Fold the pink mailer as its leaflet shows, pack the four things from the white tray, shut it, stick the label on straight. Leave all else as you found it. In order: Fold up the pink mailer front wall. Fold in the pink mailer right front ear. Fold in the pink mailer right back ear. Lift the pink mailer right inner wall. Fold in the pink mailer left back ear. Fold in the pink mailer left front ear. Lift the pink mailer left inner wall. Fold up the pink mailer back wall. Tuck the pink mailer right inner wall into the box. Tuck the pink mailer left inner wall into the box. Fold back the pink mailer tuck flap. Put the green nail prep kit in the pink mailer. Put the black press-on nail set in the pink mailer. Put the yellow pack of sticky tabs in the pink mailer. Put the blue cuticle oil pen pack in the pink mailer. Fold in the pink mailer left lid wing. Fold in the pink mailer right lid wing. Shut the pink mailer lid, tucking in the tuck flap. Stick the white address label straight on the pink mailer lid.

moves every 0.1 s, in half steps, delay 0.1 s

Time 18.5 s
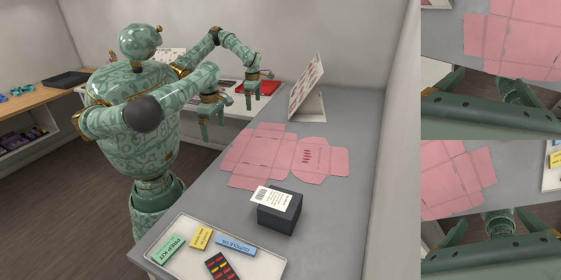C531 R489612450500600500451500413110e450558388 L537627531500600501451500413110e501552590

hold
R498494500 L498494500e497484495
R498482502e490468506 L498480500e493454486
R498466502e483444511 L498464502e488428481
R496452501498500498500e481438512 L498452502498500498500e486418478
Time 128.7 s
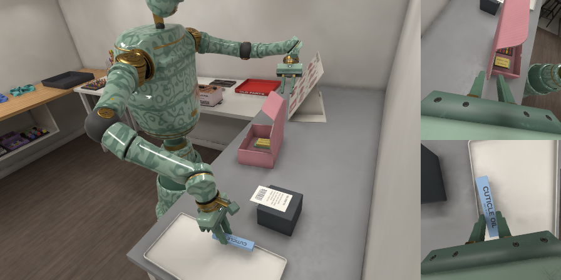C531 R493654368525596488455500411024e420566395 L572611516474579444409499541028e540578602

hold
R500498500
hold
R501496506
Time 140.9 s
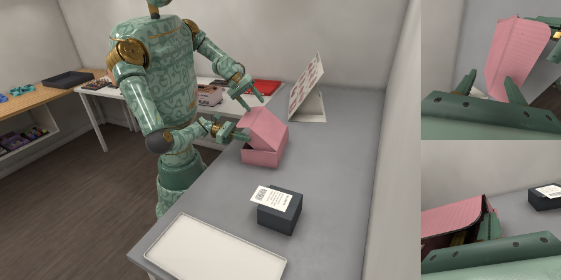C531 R525633465588513455454505411002e442603430 L535613491555580476427560533062e523594570

R500498502500500498520 L500526498
L498516502
R498500500500500500500
R498500500
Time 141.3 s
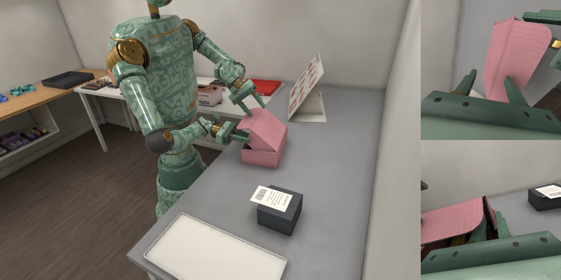C531 R525633465589512455454505411022e442603430 L536617491555580476427560532062e523594571

R498498502 L500502502
R483496511
R464492516
R452484502504498511500
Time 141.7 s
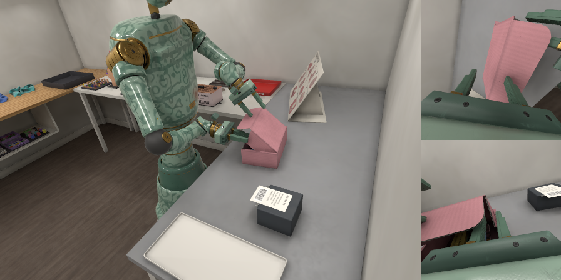C531 R521632467588513455454505411022e440605430 L536617491555580476427560532062e523594571

R452474477508494526505e469468446
R474460443513494544500e478434417
R502448418520494558517e490406406
R536454420531488564500e512388410
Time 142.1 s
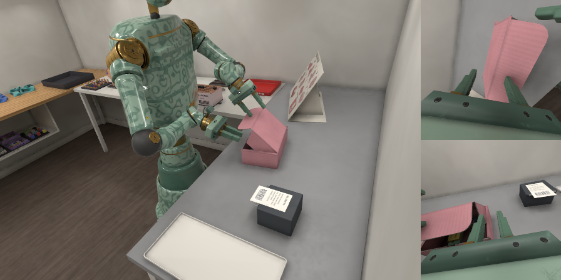C531 R516624456582543462458500409041e435592415 L536617491555580476427560532062e523594571

R568466435539484564525e536386432
R592486457540488560500e566412470
R606506477536494557530
R607526499531498552500
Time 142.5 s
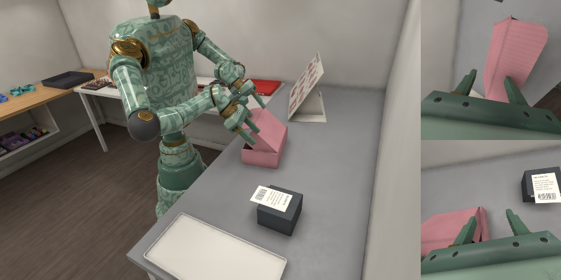C531 R534621446555583487465508407094e448573407 L536617491555580476427560532062e523595571

R603540517525500545516
R591556533518500539500
R580566545515500534500
R561576555512500529500
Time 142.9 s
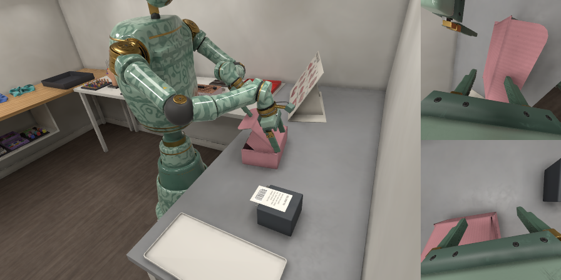C531 R553630451530595500462512408110e467572419 L536617491555580476427560532062e523595571

R542582561511500525500
R514574554508500520500
R494558544505500515500
R483534529502500511500
